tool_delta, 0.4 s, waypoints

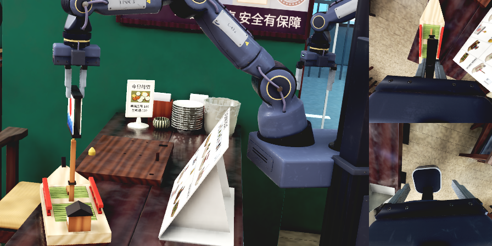R 481 374 2024, 0 100 0, 97 0 25, 110. L -247 336 1462, 0 100 0, 96 0 29, 21. Base. Camera 1433, 2 26 97, 100 -8 0

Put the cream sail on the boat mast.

R500500500500500500500 L501499585501500501479 B500500500
